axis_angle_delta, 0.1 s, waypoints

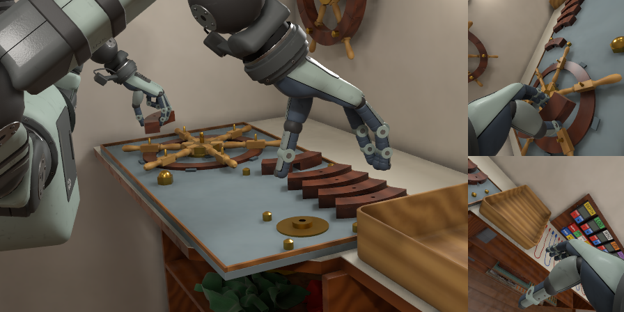R 440 -411 240, 0 1 -100, 100 7 0, 81, tips 13 -10 103, 18 89 104, 3 90 105, -11 90 102. L 265 496 107, 1 6 -100, -99 11 0, 29, tips 12 -18 104, 20 -59 105, 5 -60 105, -8 -35 47. Base. Camera 267 -1051 438, 11 96 -27, 99 -14 -7

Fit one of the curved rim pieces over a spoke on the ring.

right position: 0.1 0.0 0.0
left position: -0.9 1.7 -1.5; rotation: 0.13 0.09 0.99 3.2; gripper: 1.4; thumb: 0.2 -2.1 -0.6; index: -0.1 1.1 -0.3; middle: 0.0 1.1 -0.3; ring: 0.0 0.1 0.1
base: 0.0 0.0 0.0
